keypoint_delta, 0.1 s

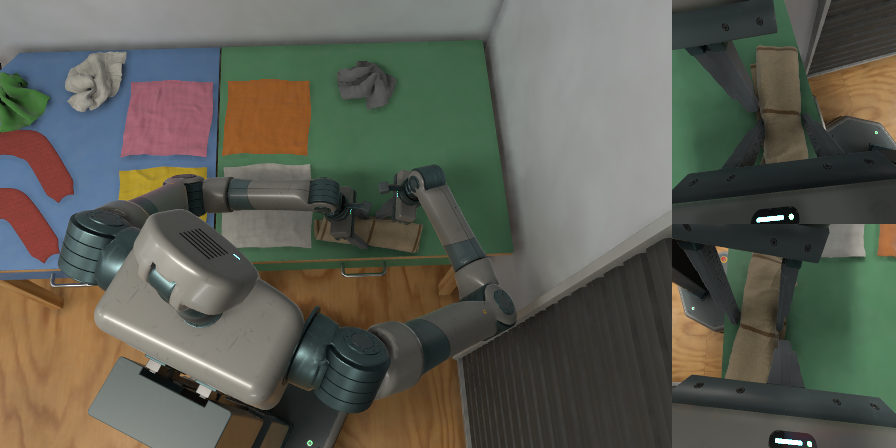R 136 1512 573, -34 94 3, 8 0 100, 0. L 86 1515 523, 41 91 -3, -8 0 -100, 69. Base. Camera 2357, 1 94 34, 100 -1 0

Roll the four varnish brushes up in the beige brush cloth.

R499509500500500495500500504 L500500499499500500499500500 B500500500
